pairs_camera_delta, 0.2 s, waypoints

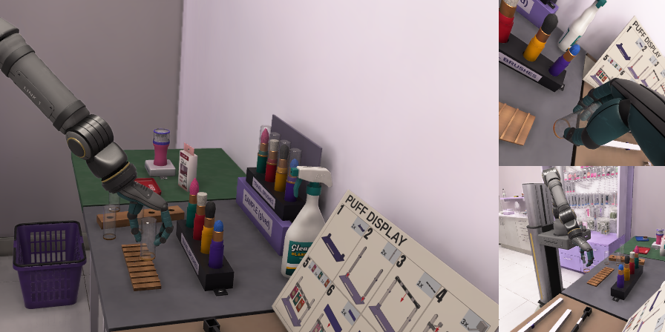R -186 132 1114, -8 94 32, 100 8 2, 22, tips 13 21 104, 18 55 105, 4 56 105. Base. Camera 623, 9 -94 -32

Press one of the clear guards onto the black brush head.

position x=+42 y=-57 z=+35 rotation rx=+0.5 ry=-6.5 rz=-2.5 grip=-15 thumb thumb_x=+1 thumb_y=+13 thumb_z=-4 index index_x=-1 index_y=-8 index_z=-3 middle middle_x=+0 middle_y=-6 middle_z=-2 | base forward=+0 left=+0 turn_left=+0.0
